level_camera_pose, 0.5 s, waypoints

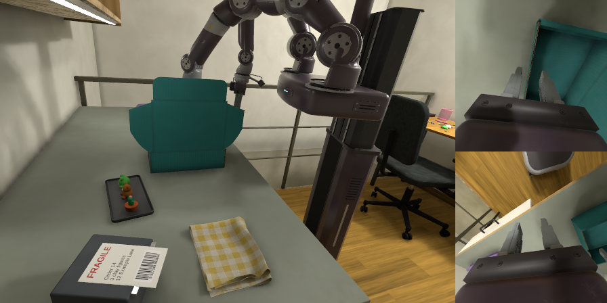R 65 264 1092, -6 100 0, -7 0 -100, 40. L -120 297 919, 0 100 0, 31 0 -95, 37. Base. Camera 413, 4 40 91, 100 -9 0
R516566523494600500493500400040 L470574480500600500531500405037 B500500500

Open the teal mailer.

L473586479500600500533500405010
